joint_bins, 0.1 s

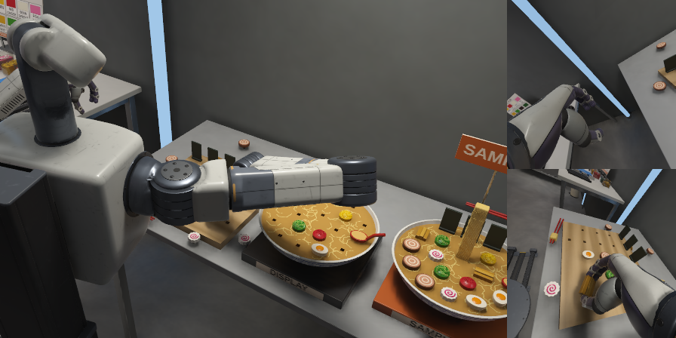R joints 93 67 -120 127 72 -29 24, 404 -166 59, -17 16 -97, 72 70 -1, 36, tips 15 21 124, 24 72 126, 6 72 125, -10 42 56, -22 42 51. L joints 39 56 -19 114 50 -79 27, 579 327 228, 20 -2 -98, -98 9 -20, 47, tips 15 -16 124, 23 -77 125, 6 -78 125, -10 -40 66, -21 -39 59. Torso joints 697. Base. Camera -545 -528 888, 80 21 -56, 28 -96 3

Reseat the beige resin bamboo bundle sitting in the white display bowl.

123 126 130 127 117 128 137 58 128 128 128 128 128 128 128 128 128 128 128 128 128 128 128 128 128 128 128 128 128 128 124 128 128 128 128 128 128 128 128 128 128 128 128 128 128 128 128 128 128 128
